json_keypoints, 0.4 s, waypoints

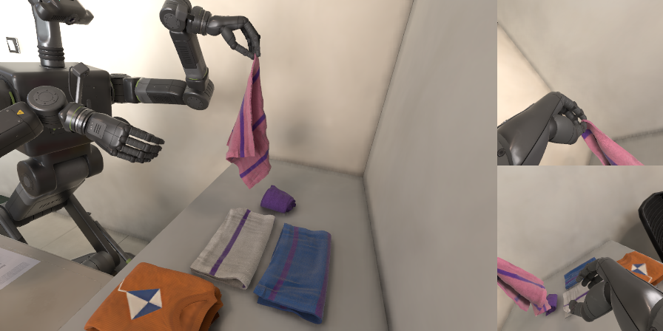R 485 -59 1081, 39 83 -41, 91 -42 0, 36, tips 15 22 124, 21 72 125, 4 72 125, -13 73 122, -28 75 110. L 605 193 1289, 55 32 -77, -67 -39 -64, 0, tips 17 -46 122, 22 -60 126, 4 -52 123, -13 -51 122, -28 -53 109. Base. Camera 954 -517 1304, -38 83 -40, 89 45 9
{"right": {"points": [438.8, -158.1, 1129.8, 459.8, -47.0, 1080.9, 510.3, -70.6, 1080.9], "thumb": [15.0, 21.6, 124.4], "index": [21.0, 72.2, 125.2], "middle": [3.7, 72.3, 125.3], "ring": [-12.8, 72.9, 121.9], "little": [-28.0, 74.8, 109.7]}, "left": {"points": [538.1, 154.6, 1381.1, 597.9, 189.0, 1282.4, 611.2, 196.8, 1295.2], "thumb": [16.7, -46.1, 122.2], "index": [22.0, -60.5, 126.4], "middle": [3.9, -51.6, 123.0], "ring": [-12.7, -50.7, 121.9], "little": [-27.6, -52.6, 109.1]}, "base": [0.0, 0.0, 0.000]}

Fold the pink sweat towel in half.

{"right": {"points": [438.8, -158.2, 1129.8, 459.9, -47.2, 1080.9, 510.2, -70.6, 1080.9], "thumb": [14.4, 21.1, 124.4], "index": [21.0, 72.2, 125.3], "middle": [3.7, 72.2, 125.3], "ring": [-12.8, 73.7, 121.9], "little": [-27.9, 74.6, 109.7]}, "left": {"points": [538.0, 154.4, 1381.2, 597.9, 188.9, 1282.6, 611.2, 196.6, 1295.4], "thumb": [17.8, -61.8, 114.6], "index": [20.4, -43.9, 120.2], "middle": [3.9, -51.1, 122.8], "ring": [-12.7, -50.6, 121.9], "little": [-27.6, -52.5, 109.1]}, "base": [0.1, 0.0, 0.000]}
